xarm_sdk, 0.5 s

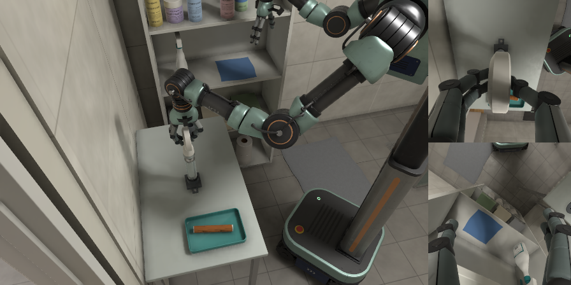R 605 -141 332, 0 0 -100, 0 100 0, 126, tips 0 -75 146, 12 74 147, -12 74 147. L 524 480 256, 1 1 -100, -67 -75 -2, 18, tips 0 17 144, 12 -18 145, -12 -17 146. Base. Camera -27 1001 1069, 43 -51 -74, -80 -60 -4
right.set_servo_cartesian([604.8, -141.0, 331.5, -179.9, -0.1, -180.0])
right.set_gripper_position(850)
right.move_thumb(0.0, -74.9, 145.6)
right.move_index(11.5, 73.6, 146.7)
right.move_middle(-11.5, 73.6, 146.7)
left.set_servo_cartesian([524.5, 480.2, 255.9, -178.9, -0.1, -41.8])
left.set_gripper_position(121)
left.move_thumb(0.0, 17.4, 144.0)
left.move_index(11.5, -18.0, 145.4)
left.move_middle(-11.5, -17.5, 146.0)
base.move(0.0, 0.0, 0.0)

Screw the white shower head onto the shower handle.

right.set_servo_cartesian([604.7, -141.0, 331.7, -179.9, -0.1, -180.0])
left.set_servo_cartesian([524.1, 479.3, 240.2, -178.3, 0.2, -45.2])
left.set_gripper_position(22)
left.move_thumb(0.0, -3.8, 133.9)
left.move_index(11.5, -1.2, 139.0)
left.move_middle(-11.5, 1.4, 138.8)
base.move(0.1, 0.0, 0.0)
